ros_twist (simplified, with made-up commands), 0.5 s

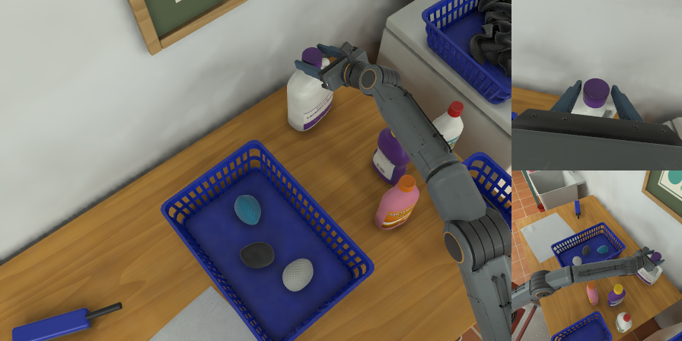R 911 573 274, 58 67 -46, 76 -65 1, 73. Camera 3 482 1393, 43 15 -89, 17 -98 -8

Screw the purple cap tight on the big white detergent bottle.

twist: {linear: {x: -0.005, y: 0.002, z: 0.001}, angular: {x: 0.02, y: 0.00, z: 0.51}}
gripper: {position: 0.073}
